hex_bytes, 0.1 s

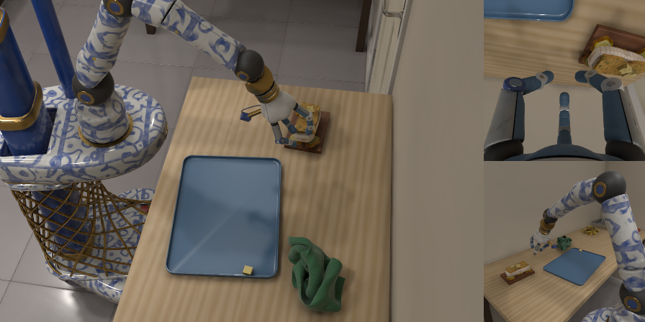R 109 1154 1049, 49 87 -8, 49 -19 85, 40, tips 0 -28 147, 24 14 147, -24 14 147. Base. Camera 1274, -2 77 64, 100 3 0

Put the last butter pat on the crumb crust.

7B87367F48407D68C8B85800800800800800800800800800800800800
